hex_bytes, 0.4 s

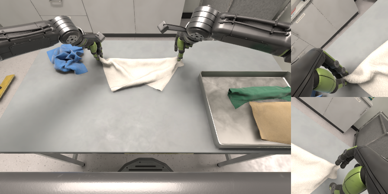R 140 408 470, 0 100 2, 6 -2 100, 42, tips 15 18 124, 24 75 125, 6 76 125, -10 40 66, -22 39 60. L -222 461 514, 0 100 0, -15 0 -99, 0, tips 15 -35 126, 27 -49 125, 6 -50 127, -10 -43 56, -22 -41 51. Base. Head 0 58. Camera 1326, 0 85 53, 100 0 0

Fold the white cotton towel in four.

9555A388E81B7F6A9E8F48008008008008008008008008008008008008008008007FC800802800800800FFF800800800800800800800800800800800800800800800800800800800800
